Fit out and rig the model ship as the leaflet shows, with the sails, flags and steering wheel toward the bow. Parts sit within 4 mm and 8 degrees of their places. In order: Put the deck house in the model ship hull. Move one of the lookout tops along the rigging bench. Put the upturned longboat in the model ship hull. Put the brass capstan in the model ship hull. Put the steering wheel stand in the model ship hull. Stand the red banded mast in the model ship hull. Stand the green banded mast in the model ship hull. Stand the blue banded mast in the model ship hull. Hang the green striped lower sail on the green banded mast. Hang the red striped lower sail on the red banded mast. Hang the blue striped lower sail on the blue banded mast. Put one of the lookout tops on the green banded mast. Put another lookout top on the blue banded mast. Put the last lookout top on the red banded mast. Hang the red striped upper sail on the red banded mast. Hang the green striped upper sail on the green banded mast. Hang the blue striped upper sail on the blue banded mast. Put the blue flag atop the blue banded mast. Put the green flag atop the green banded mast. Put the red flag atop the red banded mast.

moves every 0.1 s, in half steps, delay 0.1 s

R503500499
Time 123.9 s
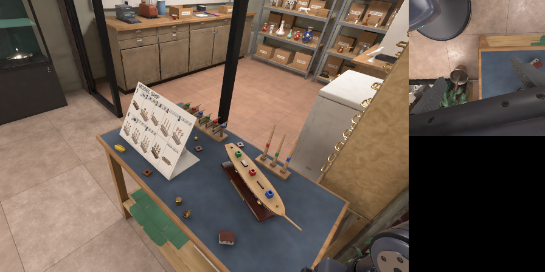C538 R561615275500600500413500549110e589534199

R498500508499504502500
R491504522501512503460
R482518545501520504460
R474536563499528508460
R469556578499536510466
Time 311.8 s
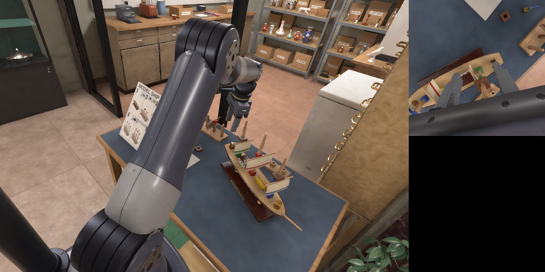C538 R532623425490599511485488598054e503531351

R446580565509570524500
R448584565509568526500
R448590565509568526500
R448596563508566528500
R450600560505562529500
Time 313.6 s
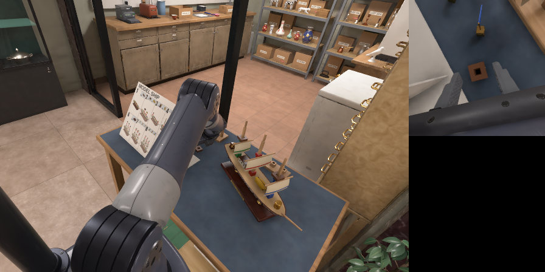C538 R506677458475587542586500551054e501569375

hold
R501498498
hold
R501500498
R499512497
R496526499
R496528499
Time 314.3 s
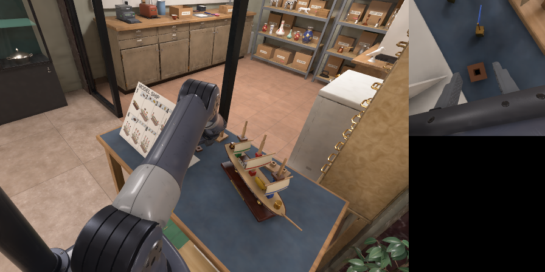C538 R506678458475587542586500551054e501570376

R499522497
hold
R499502496
hold
R501498498500500500460
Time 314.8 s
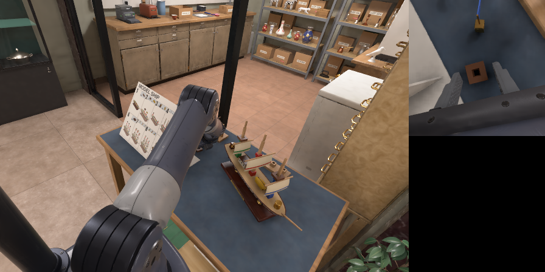C538 R506683458475587542586500551054e501574377

R501498498500500500460
R501498498500500500460
R499498497500500500460
R499498497500500500467
hold
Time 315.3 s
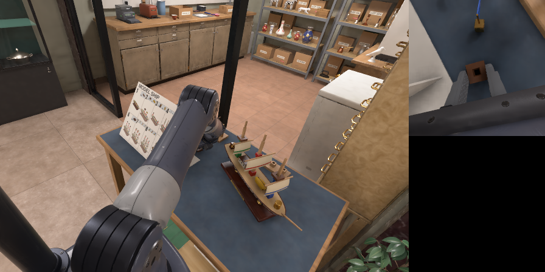C538 R506683459475588542586500551031e501574377

R501498498
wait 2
R501478498
R501454498
R505426497
R509404497
R518388497500502500500
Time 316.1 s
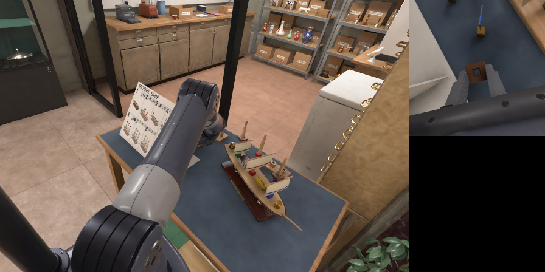C538 R506674458475588542586500551031e500567375

R527380496
R538378493499502502500
R548384488
R558390483502502501500
R566392477502504501500
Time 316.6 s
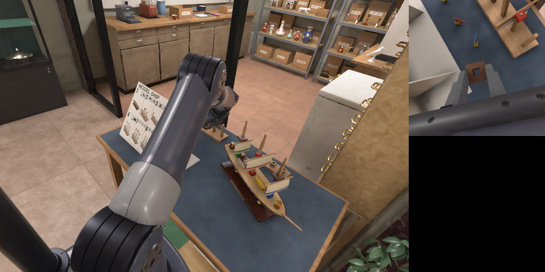C538 R514643457476587542587500550031e502549366

R570402464
R574410452500504500500
R574420439502504501500
R574428427502504501500
R570440413500504500500
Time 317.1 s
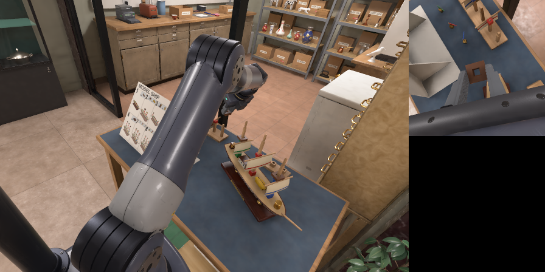C538 R533618447477587544588500547031e508536353

R563450402500504500500
R554460395500504500500
R550468388500504500500
R543476384500504500500
R536482381500504500500
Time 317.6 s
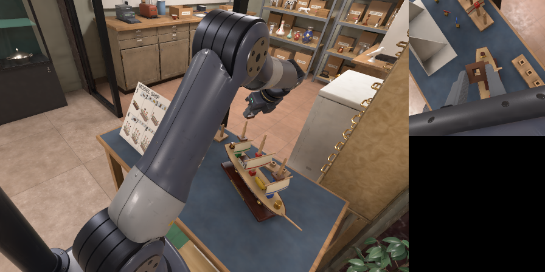C538 R550605420479586546590500543031e511524336

R527492387499504502500
R520500404
R512508430500502500500
R506510456
R503508478
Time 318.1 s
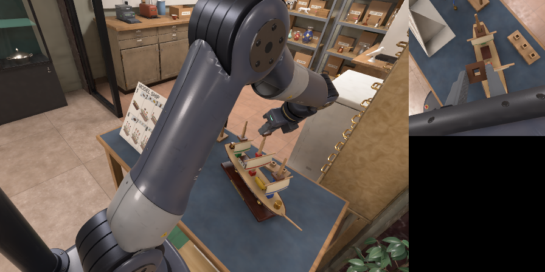C538 R557604394479586547592500540031e510516321

hold
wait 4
R498500499
hold
hold
hold
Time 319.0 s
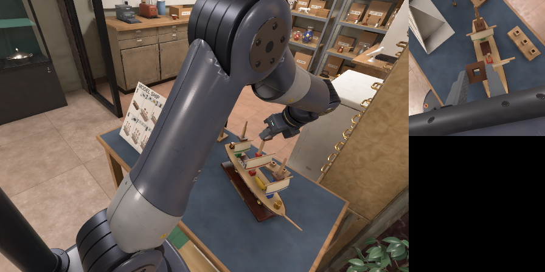C538 R557606391480586547592500540031e510516320

R503500509
R508502521503500499500
R509504526503500497500
R509504526
R509504524503500497500
R507506519
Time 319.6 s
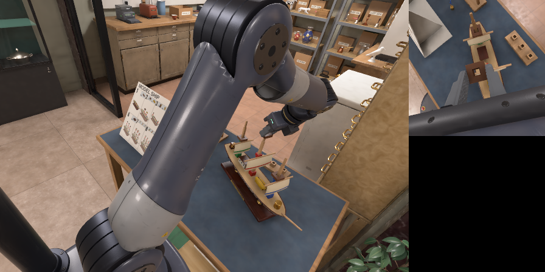C538 R559606397481586548592498540031e512518323

R504508514
R503510509
R501512503
R498512499
R499512497
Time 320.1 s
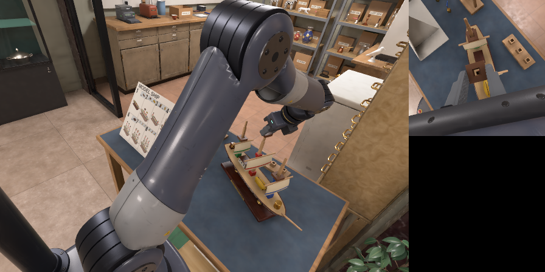C538 R561609400481585549592497540031e514520326

R499516497
R499522497
R498526499
R500522500
R499518497
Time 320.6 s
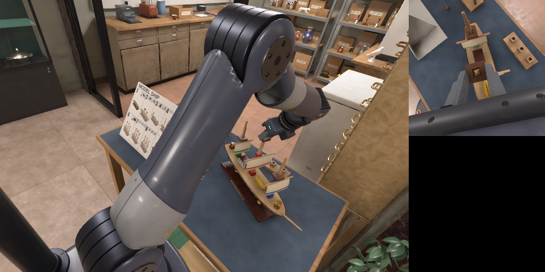C538 R560615400481585549592497540031e516522327

R499512497
R499510497
R498514499
R498522499
R498536499
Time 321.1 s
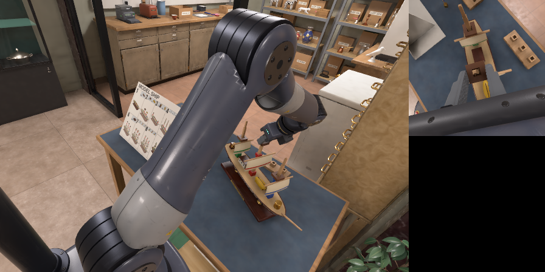C538 R560619401482585549592497540031e517523328

R498550499
R500552500
R500544500
R498530499
R498518499
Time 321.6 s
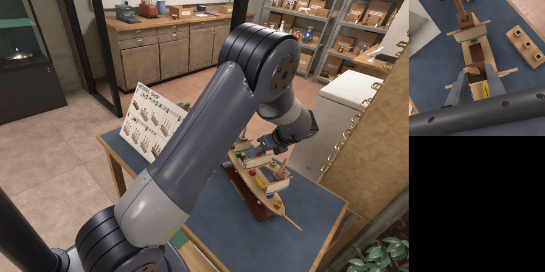C538 R560631401481585549592497540031e521528332

R497512497
hold
hold
R498510499
R498510499498500499517
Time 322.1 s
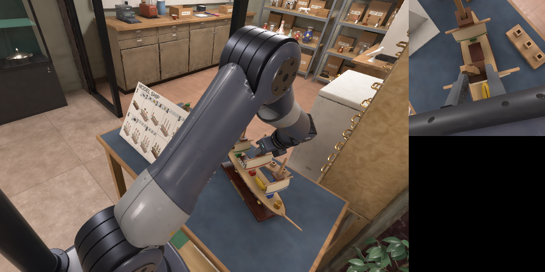C538 R560632401482585549592497540031e522529332

hold
hold
hold
R499494497
R501476498
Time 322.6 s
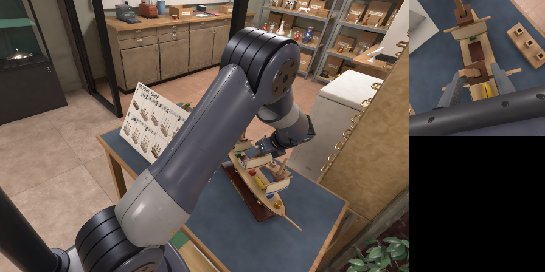C538 R560634401482585549592497540048e522529333

R501452498
R501420498
R499396496
R499386496
R499392497500500500497
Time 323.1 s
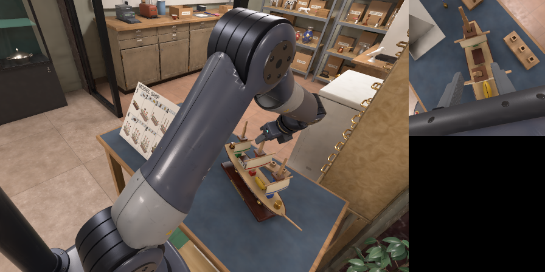C538 R560615401482585549592497540048e516523328

R501420498500500500497
R501446498
R501472498
hold
hold
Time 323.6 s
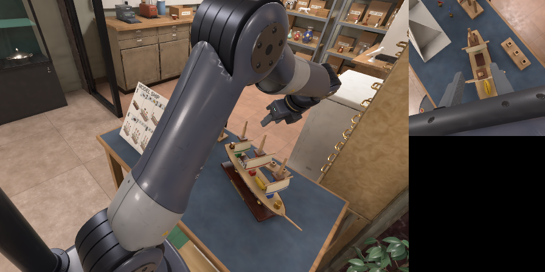C538 R560599401482586549592497540045e511517324

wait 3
B500502500
B500509500
B499519500
B498529500
B498537500
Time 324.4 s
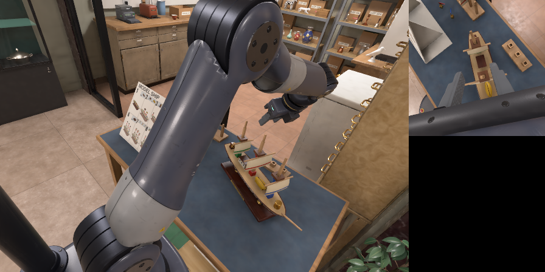C538 R558599403482585549592497540045e508518326

B498545500
B498552500
B498558500
B498563500
B497567500
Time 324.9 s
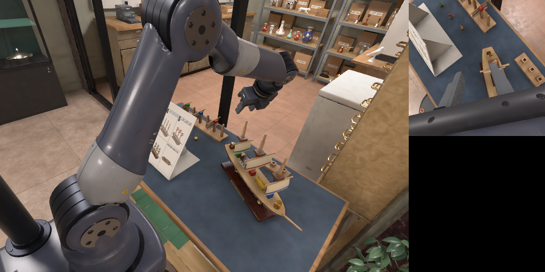C538 R539599420482585549592497540045e489518344

B497568500
B497568500
B497567500
B497565500
B497560500
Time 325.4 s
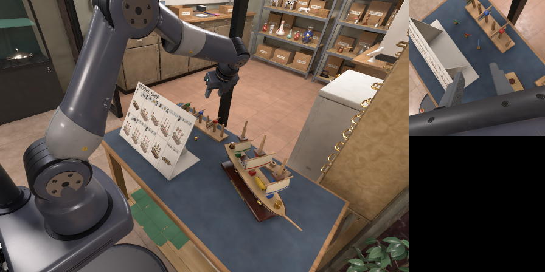C538 R511599445482585549592497540045e462518368

B498555500
B498549500
B498542500
B498533500
B499524500
